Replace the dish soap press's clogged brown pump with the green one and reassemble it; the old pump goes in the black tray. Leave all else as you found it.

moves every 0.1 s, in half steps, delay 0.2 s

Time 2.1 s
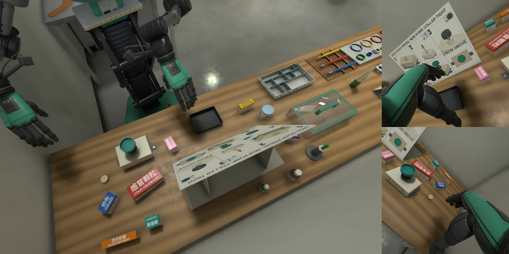C563 R377624317500600501556500417096t515488623i521606624m504606625r487607622l472604602e315605399 L483626346500600499444501583096t515512623i521394624m504394625r487393622l472396602e483603448

hold
R521502496500508500500
R553506491500522500500
R580510485500534500500
R598514481500540500500
R602514480499542499500
R601512481497540500500
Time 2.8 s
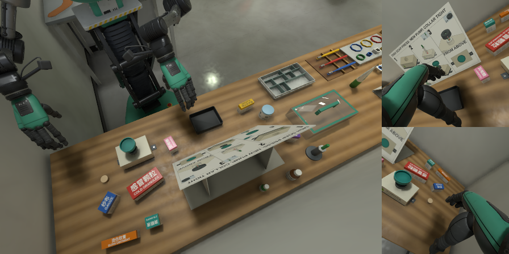C563 R389626315500600501541501409096t515488623i521606624m504606625r487607622l472604602e321606394 L482626346500600499444501583096t515512623i521394624m504394625r487393622l472396602e483603448

R588508485497536500500
R571506487499530499500
R554506490499522499500
R543506492500516500500
R527504496500510500500
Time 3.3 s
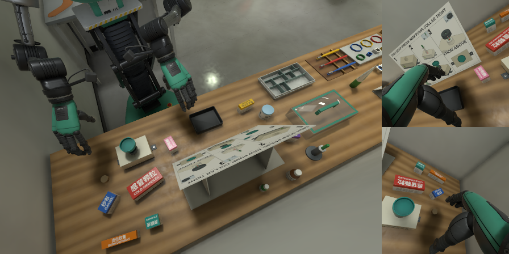C563 R413629311501600500509500400096t515488623i521606624m504606625r487607622l472604602e345610384 L483626346500600499444501583096t515512623i521394624m504394625r487393622l472396602e483603448

hold
R501500501
hold
R500500500500500500500
B502503497
B507509488
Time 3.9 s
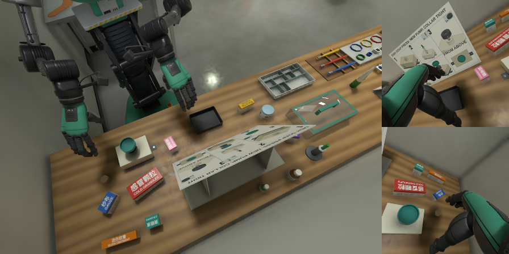C563 R418629310500600500503500400096t515488623i521606624m504606625r487607622l472604602e352610383 L483626346500600499444501583096t515512623i521394624m504394625r487393622l472396602e483603448

B513519475
B520528462
B527536452
B532542443
B536548436
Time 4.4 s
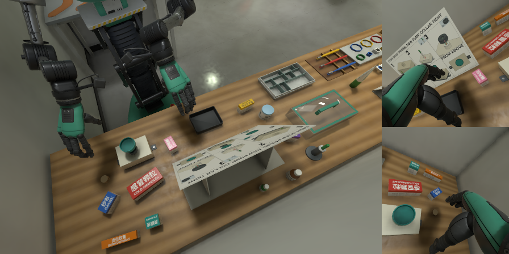C563 R415629309501600500496500400096t515488623i521606624m504606625r487607622l472604602e356610386 L482626341501600499449501586096t515512623i521394624m504394625r487393622l472396602e491603442

B539551431
B541552429
B541552428
B540551430
R499500499 L499500499 B537548434
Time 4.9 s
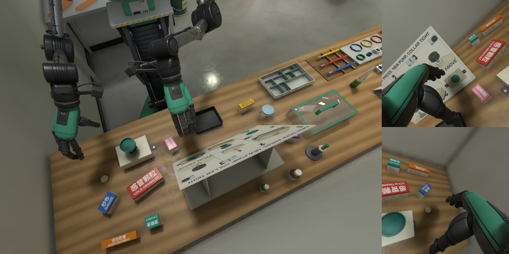C563 R411629306500600500473500404096t515488623i521606624m504606625r487607622l472604602e370610395 L484626321500600499471501596096t515512623i521394624m504394625r487393622l472396602e515603418

B533544440
B528538448
B522531459
B516522471
B509513483
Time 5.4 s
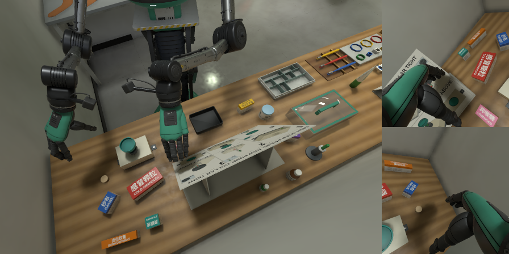C563 R405629304500600500451500413096t515488623i521606624m504606625r487607622l472604602e386610401 L479627302500600500495500600096t515512623i521394624m504394625r487393622l472396602e532603389

hold
hold
hold
hold
hold
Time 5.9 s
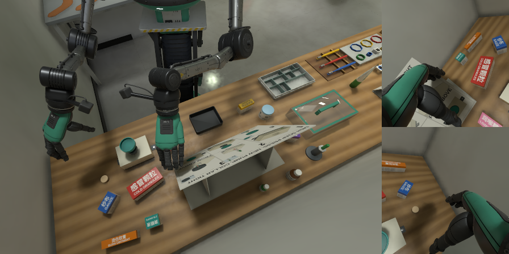C563 R403629304500600500446500416096t515488623i521606624m504606625r487607622l472604602e390610402 L477627297500600500500500600096t515512623i521394624m504394625r487393622l472396602e535603381

hold
hold
hold
hold
hold
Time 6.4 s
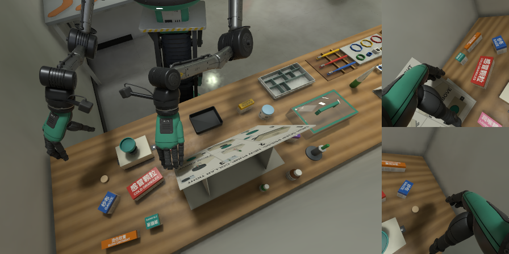C563 R404629304500600500446500416096t515488623i521606624m504606625r487607622l472604602e390610402 L477627297500600500500500600096t515512623i521394624m504394625r487393622l472396602e535603381

Ri501500500r500495501
Rm501500500r500472499l501485506
Ri502500500m502500500r501440477l505454502
Rr502443452l507438477
Rr505469449l506455454
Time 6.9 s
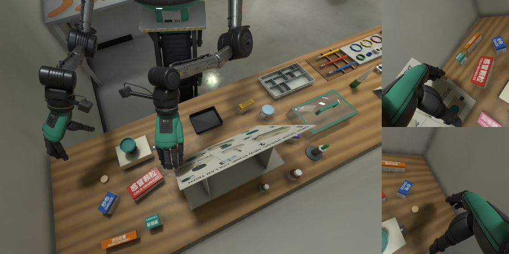C563 R403629305500600500446500416096t515488623i522605624m504606625r487596623l472600604e390610402 L477626298500600500500500600096t515512623i521394624m504394625r487393622l472396602e535603381

Rr502494470l504484459
Rr500500493
Rr500500498l501500497
Rt500501501i500498501m500499500r500500498l501500498 L508494509
Rt500506502i500496502m500497501r500500497l501500497 L525484532e545500504
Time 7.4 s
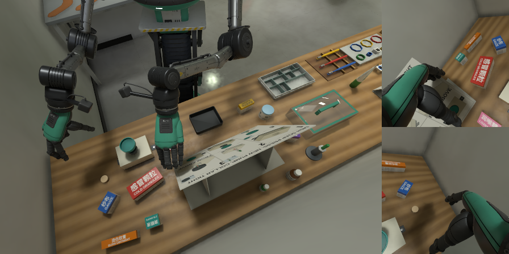C563 R403629305500600500446500416096t515488623i523606624m506606625r490540568l478539562e390610402 L477626298500600499500501600096t515512623i521394624m504394625r487393622l472396602e535603381

R513498505500494500500t500502501i500498501m500498500l500501498 L544474555e568504513
R544494508500480500500t500499500i501500500 L558466572
R573492516500466500500 L563462578
R593490519500458500500t500499500 L562462576
R600492521500452500500i500501500 L555464569
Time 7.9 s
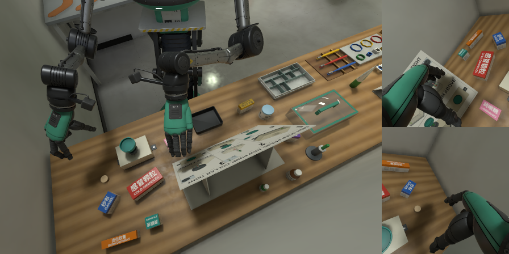C563 R407629305501600500451500413096t515490624i523603625m506604626r490540566l479539560e391611402 L485622308500600499500501600096t515512623i521394624m504394625r487393622l472396602e547604385

R597500518500450500500 L544470558
R582514516500454500500 L536478546504500499500
R551532510500464500500 L528484535
R521546505500474500500 L519488523
R504546502501482499500 L508494511
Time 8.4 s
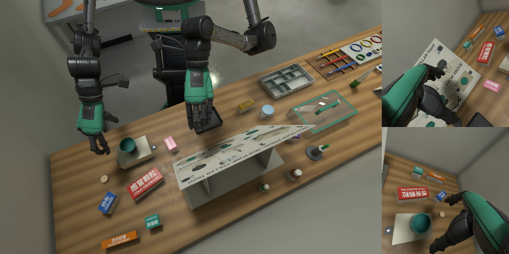C563 R432629310500600500492500400096t515490624i524603625m506604625r490540566l479539560e393612403 L499613325500600499500501600096t515512623i521394624m504394625r487393622l472396602e560607393

R500532500500490497500
R497516500499496499500 L500498500
hold
R500498500500500500500
hold
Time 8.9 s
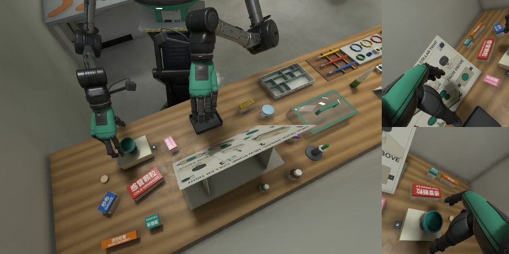C563 R434638311500600500507500400096t515489624i524603625m506604625r490540566l479539560e392614406 L501612328500600500500500600096t515512623i521394624m504394625r487393622l472396602e562607395

R501506499t500507501i500497500m500496500
R507524496t500513501i500491500m500490500
R510540496t500513501i500491500m500488500
R506544497t500509500i500494499m500489500
R501540499t500503500i500499499m500495500
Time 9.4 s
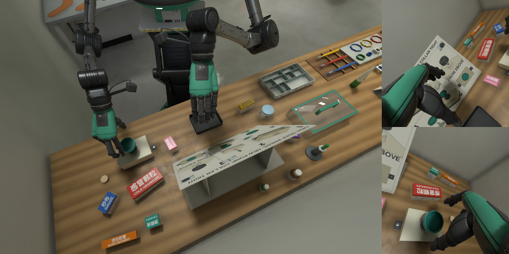C563 R435640310500600500507500400087t515497625i524598627m506599625r490540566l479539560e392614406 L501612328500600500500500600096t515512623i521394624m504394625r487393622l472396602e562607395

R500532500t500502500i500497500m501497500
R501522501t500499500i500500499m501500500
R500510500t500505500i500499500m500497500l500500499
Rt500499500m500499500l501500500
Rt500503500i500496501m500498500l501500500
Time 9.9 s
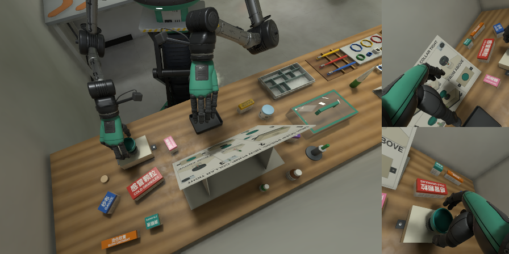C563 R436649310500600500507500400070t515505625i524590625m507589625r490540566l479539560e394616408 L501612328500600500500500600096t515512623i521394624m504394625r487393622l472396602e562607395

Rt500499500i500498500m500501500l500500501
Rl499500500
Rm500498500
Rt500503500i500496500m500495500
Ri500495500m500495500l501500500
Ri500495500m500495500
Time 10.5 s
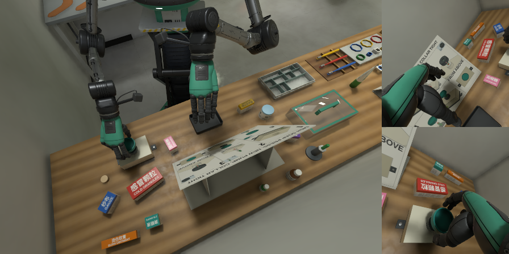C563 R436650310500600500507500400067t515506625i524589625m506588625r490540566l478539560e394616409 L501612328500600500500500600096t515512623i521394624m504394625r487393622l472396602e562607395

Rt500503500i500495500m500495500
Ri500495500m500495500
Rt499503500i500495500m500495500
Rt499498500i500495500m500500499
Rt500500499i500499500m500499500
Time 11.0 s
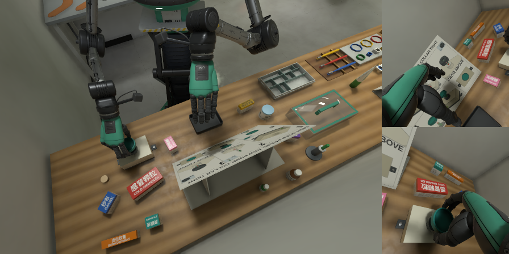C563 R436650310500600500507500400055t516510625i524581625m506580625r490540566l479539560e394616409 L501612328500600500500500600096t515512623i521394624m504394625r487393622l472396602e562607395

Rt501509499i500497499m500495499r500501499l500500499
Rt501518498i499494499m500491498r500500497l500500497
Rt501521498i499491499m500490498
Rr500500497l501500497
Rt501521497i499489498m500488497r500500497
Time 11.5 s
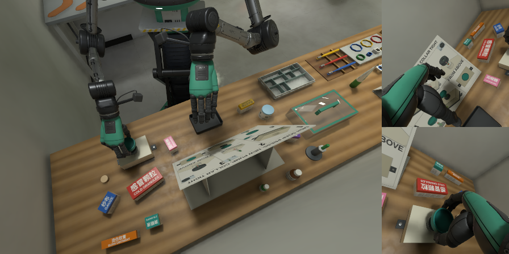C563 R436650310500600500507500400052t515511624i524578625m506578625r490540565l479539558e394616409 L501612328500600500500500600096t515512623i521394624m504394625r487393622l472396602e562607395

Rr500500497l501501498
Rr500500497l500500498
hold
R500498500i499490499r500501497l500500498
R499476501
R496448501
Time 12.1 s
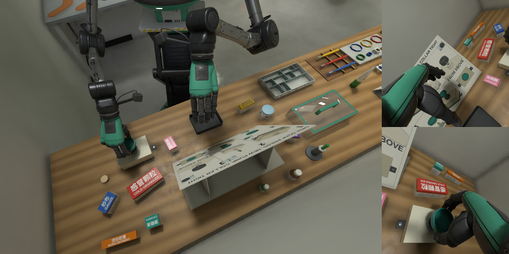C563 R436650310500600500507500400051t515511624i524577625m506577625r491540559l479539554e394616409 L501612328500600500500500600096t515512623i521394624m504394625r487393622l472396602e562607395

R473454504r499501499l500501499
R445484506
R425520508
R419542508r500501499l500501499
R418556510
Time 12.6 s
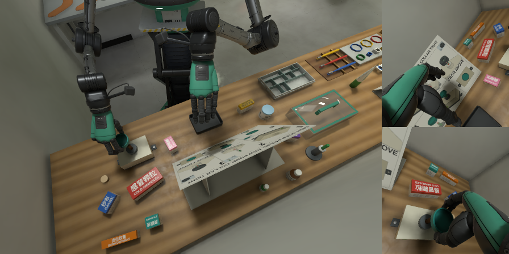C563 R430643311500600500507500400051t515511624i524577625m506578625r490541557l479541552e390614409 L501612328500600500500500600096t515512623i521394624m504394625r487393622l472396602e562607395

R418556510e463488533
R423558507
R429560507
R450562506
R470560504
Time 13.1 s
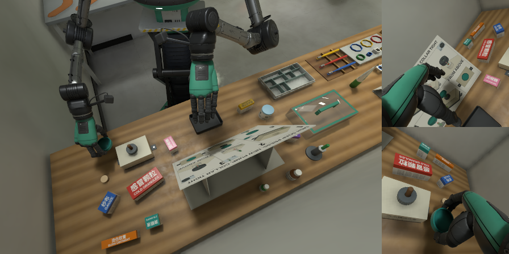C563 R408656313500600500507500400051t515511624i524577625m506578625r490542556l478542551e380612418 L501612328500600500500500600096t515512623i521394624m504394625r487393622l472396602e562607395

R490548501
R499536501
R500526500
R500522500
R500512500
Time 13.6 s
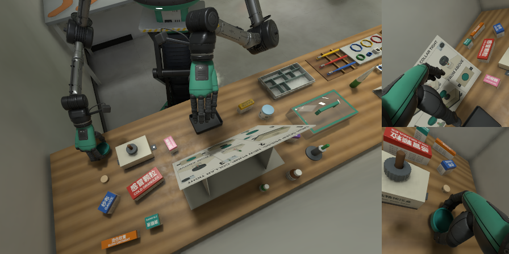C563 R401671313501600500507500400051t515511624i524577625m506578625r490542556l478542551e381612420 L501612328500600500500500600096t515512623i521394624m504394625r487393622l472396602e562607395

hold
hold
Rt502519498i499491499m500490498r500501500
Rt501508500i500496500m500496500
Rt500499500i500501500m500501500r500499500
Ri500501500r500499500
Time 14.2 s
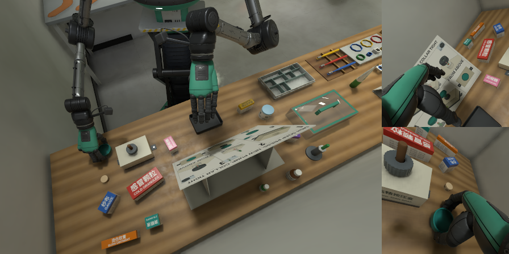C563 R401674313500600500507500400051t516511624i524578625m506578625r490542556l478542551e382613420 L501612328500600500500500600096t515512623i521394624m504394625r487393622l472396602e562607395

Rt500499500i500502500m500502500
Rt500498500i500502500m500502500
Rt500496500i500505500m500505500
Rt499493500i500510500m500510500r500498503l501498503
Rt499495500r500499506l501498505
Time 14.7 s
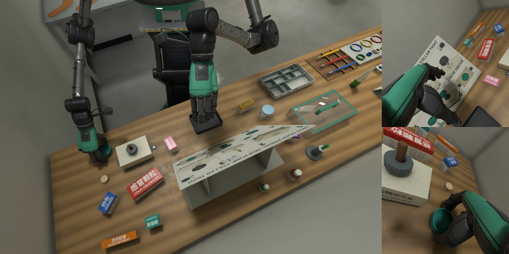C563 R401674313500600500507500400057t516508625i524580625m507580625r490542556l478542551e382613420 L501612328500600500500500600096t515512623i521394624m504394625r487393622l472396602e562607395

Rt500498500r500499505l500499504
Rl500500502
Rr500500502l500500502
R500498500r500500502
R500474500501508501500r500500502l500500502
R503442500500520500500r500500502l500500502
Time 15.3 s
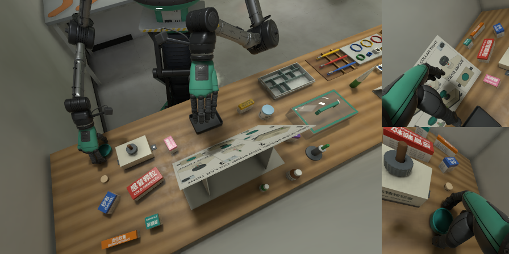C563 R401674313500600500507500400072t515503625i524590626m507590625r490540562l478540556e382613420 L501612328500600500500500600096t515512623i521394624m504394625r487393622l472396602e562607395

R523422498500534500500r500500502
R544418497500544500500
R568426493500552500500l501500501
R585440491500556500500
R594448488500556500500
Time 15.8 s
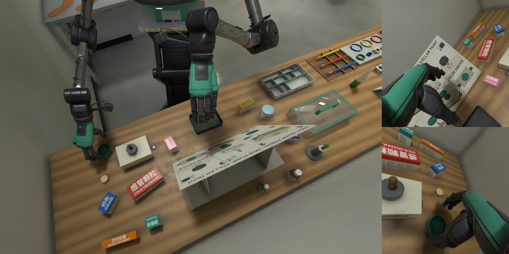C563 R405659313500600500484500401072t515503625i524590626m507590625r490540565l478539559e385615419 L501612328500600500500500600096t515512623i521394624m504394625r487393622l472396602e562607395

R594452488500558503500
R591468491501560501500e589496434
R584490492500560500500e575484437
R557518493499548501500e556486457
R526540498499530501500
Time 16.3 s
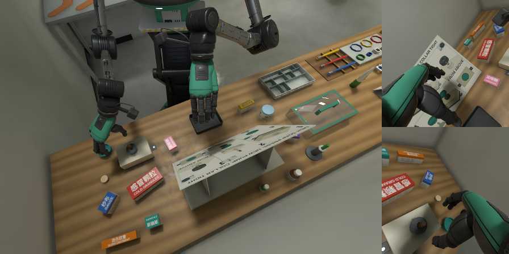C563 R428646311500600500436501423072t515503625i524590626m507590625r490540566l479539560e408619405 L501612328500600500500500600096t515512623i521394624m504394625r487393622l472396602e562607394

R506546500500518500500
R500538500500514500500
R500522500
R500508500500502500500
R500502500
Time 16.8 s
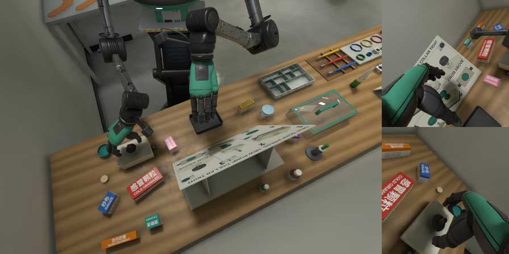C563 R436655310500600500417500444072t515503625i524590626m507590625r490540566l479539560e418617400 L501612328500600500500500600096t515512623i521394624m504394625r487393622l472396602e562607395

hold
Rt500501500i499499500m500498500
R500508503t500507500i499493500m500495500
R501520504t500510500i500495500
R501526504t500504500i500496500m500495500
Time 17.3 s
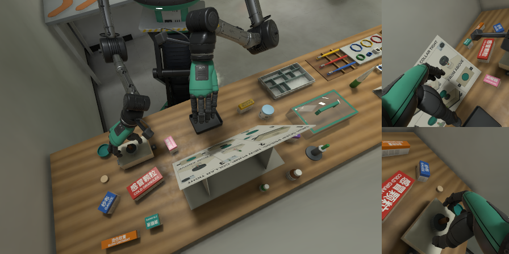C563 R436656310500600500416500445070t515504625i524589625m507589625r490540566l479539560e418617400 L501612328500600500500500600096t515512623i521394624m504394625r487393622l472396602e562607395

R501522501t500504500i500495500m500495500
R500512500t500501500i500499500m500499500
Rt500508499i500496499m500497499r500500499l500500499
Rt500502500i500499500m500498500r500500501l500499500
Rt500505500i500496500m500496500r499500500
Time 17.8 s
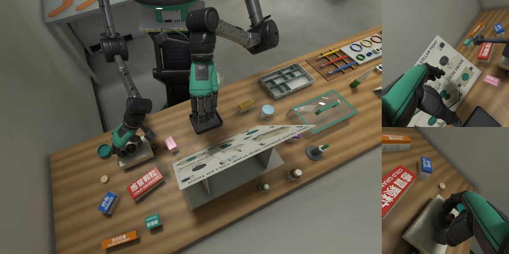C563 R436661310500600500416500445055t516512625i524582625m507583625r490540566l479539560e418618401 L501612328500600500500500600096t515512623i521394624m504394625r487393622l472396602e562607395

R500500500t499500500i500498500m500499500r500500501
Rt500504500i500495500m500495500
Rt500504500i500495500m500495500
Rt500504500m500495500
Rt500504500i500495500m500495500
Rt500499500i500495500m500495500
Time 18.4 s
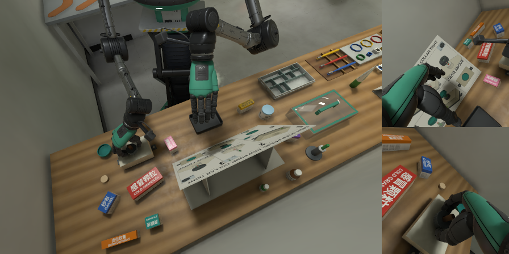C563 R436661310500600500416500445042t515518624i524575625m506576625r490540566l479539560e418618401 L501612328500600500500500600096t515512623i521394624m504394625r487393622l472396602e562607395

Ri500499500m500495500
Rt500504500i500499500m500499500
R501500501t501517497i499493499m500494498r500501498l500501498
Rt502525494i499488497m499490496r500500497l501500497
Rm499489496l501500497
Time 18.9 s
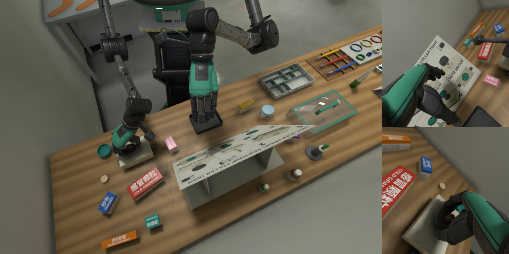C563 R436661310500600500416500445037t515520625i524572625m506571625r490540566l479539560e418618401 L501612328500600500500500600096t515512623i521394624m504394625r487393622l472396602e562607395

Rt502524494i499486497m500487496r500500497l501500497
Rr500500497
Rt502525493i498486497r500500497l500500498
Rt502526493r499500497l500500498
Rt502527492l500500498
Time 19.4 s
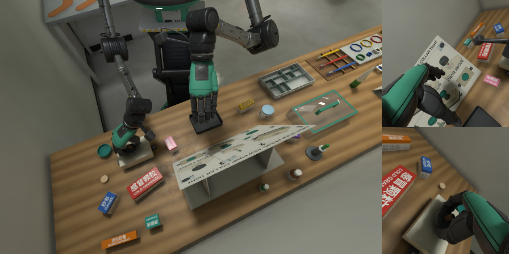C563 R436661311500600500416500445034t515522624i524571625m507570625r491540561l479539555e418618401 L501612328500600500500500600096t515512623i521394624m504394625r487393622l472396602e562607395

Ri498486496m499487495r500501497l500501498
Rt503528492i498485496r500501498
Rt503528491m499486495l500501499
Rt503529491r500501499l500501499
Ri498484496
Rt503530491m500485495r500501499l500501499
Rt503530490r499501499
R501498501500496500500t503531489i498483495m500485494r499501499
R503498500500482500500t503532489r500502499e470498501
R501500499500468500500i498482495m499484494e449496505
